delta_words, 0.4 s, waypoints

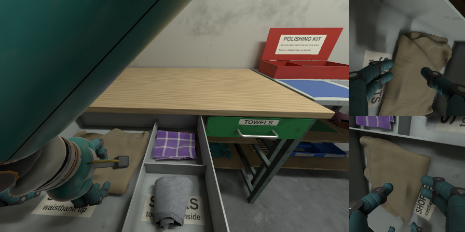R -169 266 173, -12 86 49, 14 50 -85, 46, tips 0 -32 145, 12 31 146, -12 31 146. L -336 284 181, -14 86 50, -15 -51 85, 46, tips 0 32 145, 12 -31 147, -12 -32 146. Base. Head 0 33. Camera 1056, 0 54 84, 100 0 0

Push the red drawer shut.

R right 34 up 47 away 10 cw 1t500500500i500500500m500500500 L right 0 open 1t500500500i500500500m500500500 B500500500
